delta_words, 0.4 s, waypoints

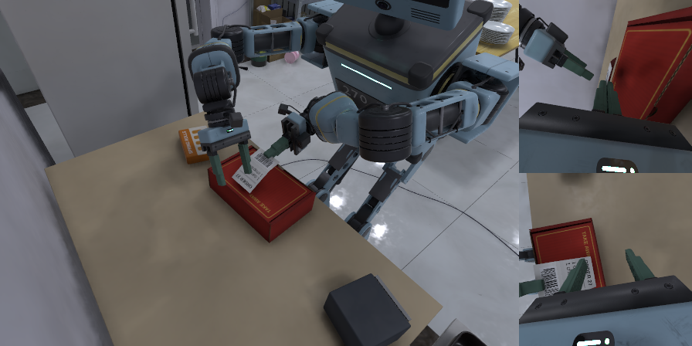R -42 521 527, 24 86 -46, -74 -15 -66, 70. L 45 545 628, -73 26 -63, 20 97 16, 0. Base. Camera 684, 2 70 72, 100 -3 0

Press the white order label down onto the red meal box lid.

R down 2 L right 1 down 3 near 1 tipright 1 open 1 B500500500
